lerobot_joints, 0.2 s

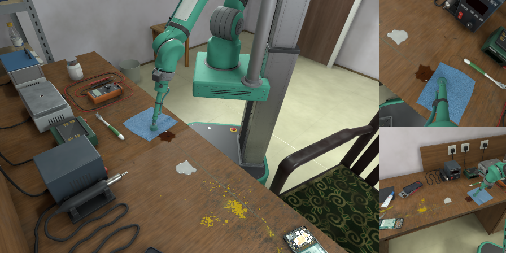R joints -59 -39 95 73 -9 35 136, 317 421 -8, 19 30 -93, 98 4 21, 40. Torso joints 467. Camera 136 1080 609, 5 -75 -66, -100 -8 2
{"j1.pos": -58.7, "j2.pos": -39.0, "j3.pos": 95.3, "j4.pos": 72.9, "j5.pos": -9.3, "j6.pos": 34.6, "j7.pos": 136.1, "grip.pos": 100, "t1.pos": 466.9}

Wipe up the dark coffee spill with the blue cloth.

{"j1.pos": -64.4, "j2.pos": -35.2, "j3.pos": 94.8, "j4.pos": 69.6, "j5.pos": -8.3, "j6.pos": 34.4, "j7.pos": 135.2, "grip.pos": 100, "t1.pos": 466.7}
